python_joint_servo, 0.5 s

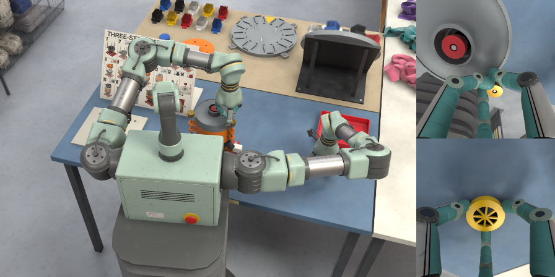R joints 90 81 -112 104 -119 81 -100, 386 -491 815, 0 0 -100, 18 -98 0, 53, tips 0 -35 146, 29 18 145, -29 18 145. L joints 113 -7 -95 91 -100 102 17, 393 -124 1035, 2 3 -100, 68 -73 -1, 9, tips 0 13 144, -5 3 132, -14 -13 145. Torso joints 341. Base. Camera -790 -187 2211, 67 7 -74, 11 -99 0
right.servo_j([1.577, 1.409, -1.950, 1.810, -2.071, 1.420, -1.737])
right.gripper.move(0.053)
right.move_thumb(0.000, -0.035, 0.146)
right.move_index(0.029, 0.018, 0.145)
right.move_middle(-0.029, 0.018, 0.145)
left.servo_j([1.964, -0.123, -1.660, 1.580, -1.753, 1.772, 0.292])
left.gripper.move(0.009)
left.move_thumb(0.000, 0.013, 0.144)
left.move_index(-0.005, 0.003, 0.132)
left.move_middle(-0.014, -0.013, 0.145)
torso.move(0.341)
base.move(0.000, 0.000, 0.000)

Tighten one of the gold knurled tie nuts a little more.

right.servo_j([1.581, 1.423, -1.949, 1.828, -2.078, 1.422, -1.734])
right.gripper.move(0.038)
right.move_thumb(0.001, -0.018, 0.140)
right.move_index(0.004, 0.005, 0.134)
right.move_middle(-0.006, 0.008, 0.136)
left.servo_j([2.000, -0.142, -1.666, 1.601, -1.674, 1.696, -0.919])
left.gripper.move(0.000)
left.move_thumb(0.000, -0.003, 0.135)
left.move_index(-0.006, 0.003, 0.133)
left.move_middle(0.012, 0.007, 0.127)
base.move(0.000, -0.001, -0.003)
